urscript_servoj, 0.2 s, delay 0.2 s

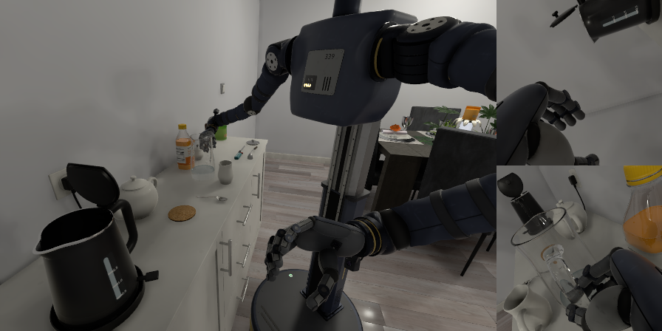R joints -16 48 41 35 109 -107 -51, 214 -566 130, -4 88 -47, 100 4 0, 10, tips 15 36 124, 22 55 125, 4 67 125, -13 66 121, -28 58 109. L joints 59 69 -123 116 -73 -71 66, 478 319 221, 90 42 -14, -44 86 -26, 46, tips 15 -16 124, 21 -78 125, 4 -77 125, -12 -78 122, -28 -80 109. Torso joints 890. Camera 660 476 498, -50 -77 -39, -85 53 2
servoj([-0.2838, 0.8458, 0.7093, 0.6128, 1.8981, -1.8652, -0.8880]) # right
rq_move(230) # right
set_thumb([0.015, 0.036, 0.124]) # right
set_index([0.022, 0.055, 0.125]) # right
set_middle([0.004, 0.067, 0.125]) # right
set_ring([-0.013, 0.066, 0.121]) # right
set_little([-0.028, 0.058, 0.109]) # right
servoj([1.0339, 1.2111, -2.1397, 2.0250, -1.2674, -1.2446, 1.1468]) # left
rq_move(132) # left
set_thumb([0.015, -0.016, 0.124]) # left
set_index([0.021, -0.078, 0.125]) # left
set_middle([0.004, -0.077, 0.125]) # left
set_ring([-0.012, -0.078, 0.122]) # left
set_little([-0.028, -0.080, 0.109]) # left
set_torso([0.890])

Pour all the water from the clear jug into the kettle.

servoj([-0.3327, 0.8451, 0.7540, 0.6052, 1.9138, -1.8692, -0.8950]) # right
rq_move(255) # right
set_thumb([0.019, 0.067, 0.108]) # right
set_index([0.019, 0.037, 0.117]) # right
set_middle([0.004, 0.057, 0.122]) # right
set_ring([-0.012, 0.060, 0.120]) # right
set_little([-0.028, 0.057, 0.109]) # right
servoj([1.0331, 1.2127, -2.1404, 2.0277, -1.2694, -1.2467, 1.1455]) # left
